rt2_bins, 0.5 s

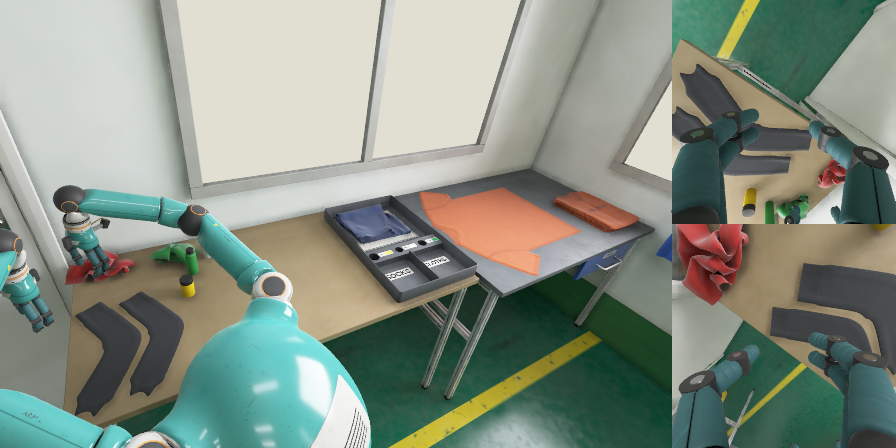R 640 -136 993, 13 0 -99, -99 3 -13, 54, tips 0 -36 145, 12 35 147, -12 35 147. L 602 56 995, 14 -2 -99, 98 -16 14, 55, tips 0 36 145, 12 -35 147, -12 -35 146. Base. Camera -244 396 1727, 23 -80 -55, -94 -33 8

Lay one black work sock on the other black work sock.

0 121 107 103 129 142 112 157 128 131 128 128 125 128 128 126 128 64 117 108 131 140 67 157 128 125 128 128 131 128 128 130 128 128 128 128
